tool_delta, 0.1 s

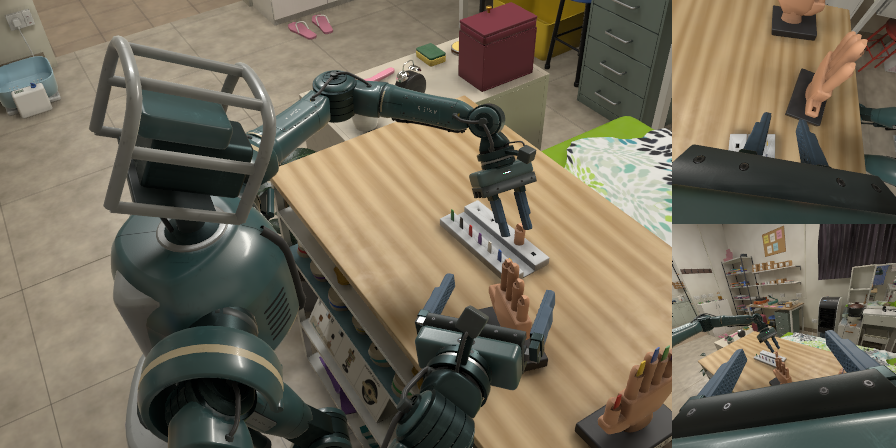R 130 637 575, 44 7 90, 89 -13 -43, 110. L 253 928 1003, 21 80 -56, -94 0 -34, 36. Base. Camera 1878, -6 66 75, 100 10 0

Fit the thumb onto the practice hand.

R500500500 L459472494505500494500 B500500500
